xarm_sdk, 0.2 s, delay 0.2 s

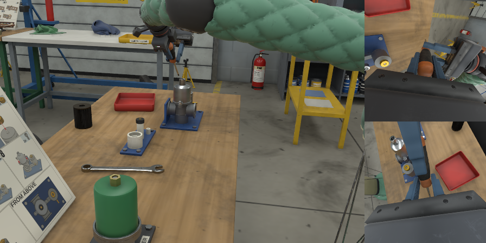R 836 -214 188, -1 66 -75, 100 1 0, 29. L 836 -183 218, -5 -69 -72, 0 -72 69, 29. Camera 399 1098 467, 27 -89 -36, -95 -30 2
right.set_servo_cartesian([836.1, -214.1, 188.4, -179.7, -41.5, 90.3])
right.set_gripper_position(225)
left.set_servo_cartesian([836.3, -183.5, 217.5, 136.1, 2.3, -1.9])
left.set_gripper_position(223)

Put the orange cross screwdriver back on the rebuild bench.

right.set_servo_cartesian([835.9, -213.8, 188.6, -179.6, -41.5, 90.2])
right.set_gripper_position(1)
left.set_servo_cartesian([836.4, -183.6, 217.9, 136.1, 2.5, -2.0])
left.set_gripper_position(385)
